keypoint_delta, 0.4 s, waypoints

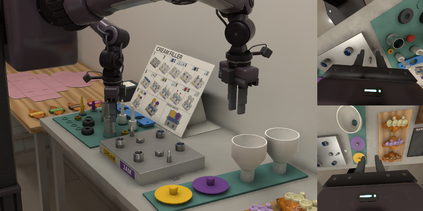R 209 468 1321, 0 100 0, 51 0 -86, 28. L -162 640 1717, 0 100 0, 2 0 100, 34. Base. Camera 1613, 0 33 94, 100 1 0

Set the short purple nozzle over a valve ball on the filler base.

R500500500500499500500499500 L470498594501501500498500500 B500500500
